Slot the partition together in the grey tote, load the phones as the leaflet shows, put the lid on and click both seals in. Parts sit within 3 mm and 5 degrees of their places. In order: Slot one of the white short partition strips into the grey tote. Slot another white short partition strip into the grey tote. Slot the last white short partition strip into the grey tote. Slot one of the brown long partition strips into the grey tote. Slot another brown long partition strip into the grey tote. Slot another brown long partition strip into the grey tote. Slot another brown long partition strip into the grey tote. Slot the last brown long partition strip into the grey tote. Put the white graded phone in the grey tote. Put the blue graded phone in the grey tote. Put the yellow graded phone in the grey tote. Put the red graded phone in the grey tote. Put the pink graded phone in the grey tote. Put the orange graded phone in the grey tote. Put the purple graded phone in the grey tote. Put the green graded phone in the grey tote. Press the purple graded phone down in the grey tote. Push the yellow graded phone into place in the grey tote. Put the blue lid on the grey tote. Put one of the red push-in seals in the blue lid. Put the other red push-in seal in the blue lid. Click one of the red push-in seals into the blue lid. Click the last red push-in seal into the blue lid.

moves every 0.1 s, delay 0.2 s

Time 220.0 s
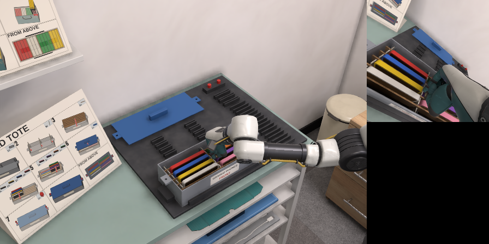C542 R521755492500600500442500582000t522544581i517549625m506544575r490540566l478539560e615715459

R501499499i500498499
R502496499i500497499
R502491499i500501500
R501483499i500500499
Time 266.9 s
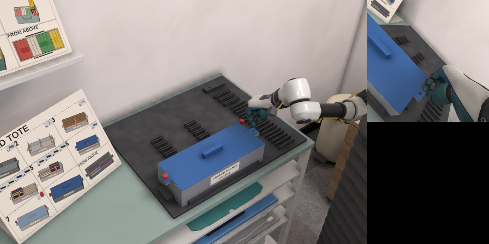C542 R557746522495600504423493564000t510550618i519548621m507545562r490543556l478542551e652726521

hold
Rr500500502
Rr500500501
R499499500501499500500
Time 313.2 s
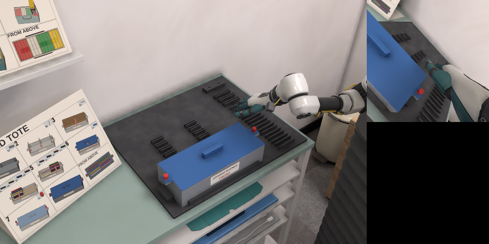C542 R557745522500600500423500564010t557593583i519616619m503620623r483622614l460611595e649723528

Rt482478493i501485497l508483467
Ri500495498m500498493
Rt497498498i500497499m500499495r500501495l501500495
R500501499t498498499r500501496
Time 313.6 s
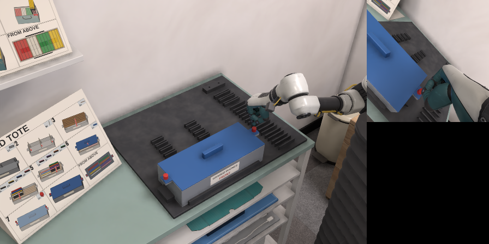C542 R557745522500600500423500564000t525547583i517551626m506544579r490539570l478538564e649723528

R500504499t498498499i500499500
R500507498
R500508498
R501508498
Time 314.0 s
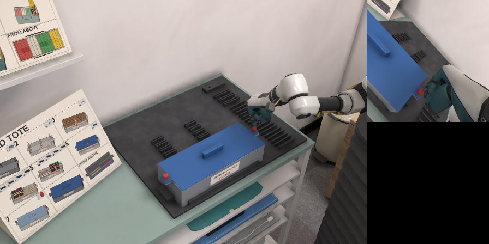C542 R557746523500600500423500564000t522545581i517549625m506543575r490540566l478539560e650723528

R502509498
R502512497
R503515497i500501500
R503516497
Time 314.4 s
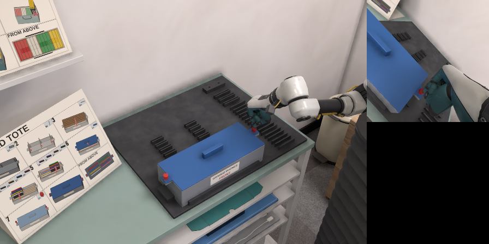C542 R557748522499600500423499564000t521544581i517547624m506543575r490540566l478539560e651724527

Ri500502501
Ri500501500
hold
Ri500502501
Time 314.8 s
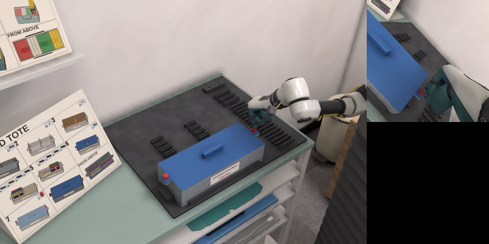C542 R557748522497600501423498564000t521544580i518546624m506543575r490540566l478539560e651724526

R502513497i500501501
R501506498
R499497498i499503501
R493485493500497498500
R484476486500493499500
R472477476500487500500
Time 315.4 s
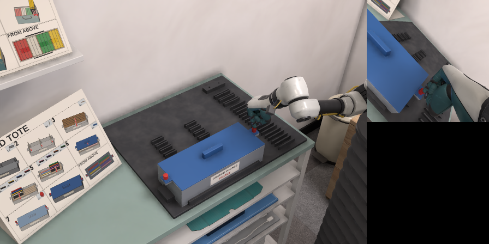C542 R557748522499600500423499564000t521544580i517547624m506543575r490540566l478539560e650724527

R463487469500482499500i500499500
R457494465500479500500
R455495464500478500500
R455496465500479500500
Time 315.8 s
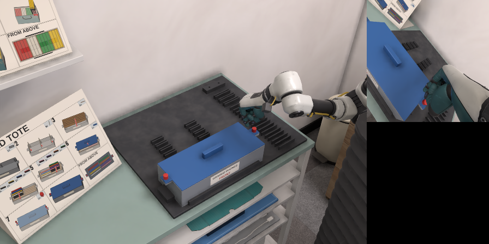C542 R548741515500600500415500552000t521544580i517549625m506543575r490540566l478539560e640727519

R455496466500479500500
R455497467500479501500
R456497467500479501500
R456498468499479501500
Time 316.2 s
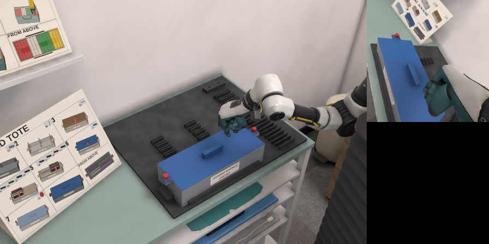C542 R531740502501600500403501526000t521544580i517548625m506543575r490540566l478539560e625727506

R455499468499479501500
R454500470499479501500
R453501470500479500500
R453501470500479500500
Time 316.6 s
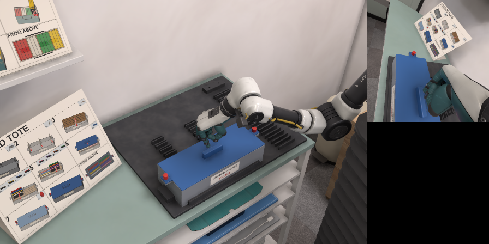C542 R513739490501600500400501498000t521544580i517548625m506543575r490540566l478539560e610722498

R454502471500479501500
R456502472499480501500
R459503474499481501500
R469507480499486501500
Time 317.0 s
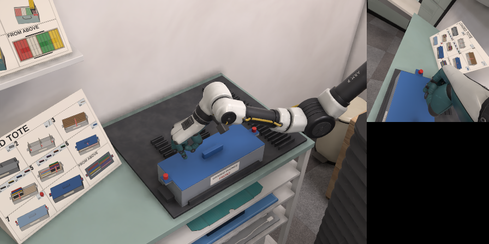C542 R495741478501600501405501470000t521544580i517548625m506543575r490540566l478539560e593712491

R481513488500491501500
R493512495
R499505498
hold
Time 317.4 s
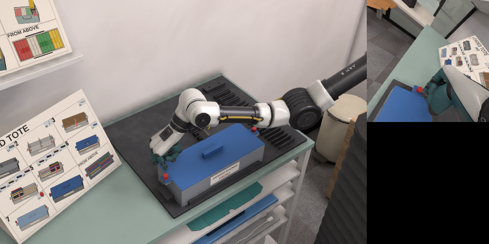C542 R482744470501600500413501451000t521544580i517548625m506543575r490540566l478539560e581699487

hold
hold
hold
hold
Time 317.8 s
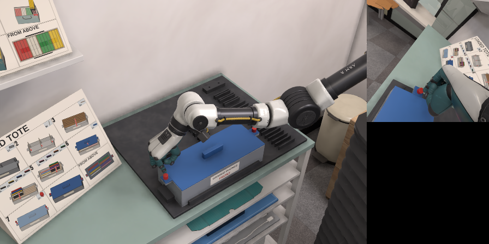C542 R481745470500600500413500450000t521544580i517548625m506543575r490540566l478539560e580699487

R502498500
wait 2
R501498500
hold
R501500499
R502504497500499500500
R502507496
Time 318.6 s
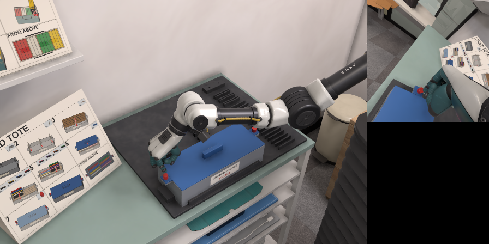C542 R481746470500600500413500450000t521544580i517548625m506543575r490540566l478539560e580699487

R503508498
R503509500i500499500
R505512500500500500500
R506516501i500502501
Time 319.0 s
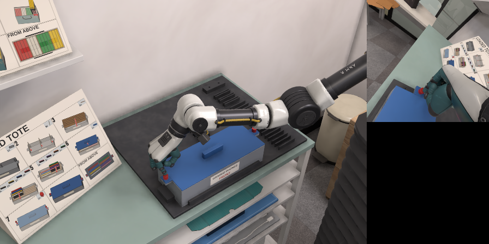C542 R481747469500600500414500450000t521544580i517547624m506543575r490540566l478539560e580698486

R507519502i500502501
R507521502i500503501
Ri499504501
Ri499504501
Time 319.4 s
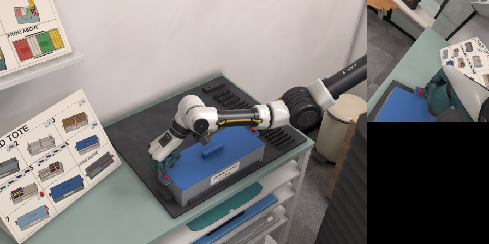C542 R481748469498600499414498450000t521544580i518545624m506543575r490540566l478539560e581699487

Ri499504501
Ri499503501
R507519501
R506513501i499504502
R505505500
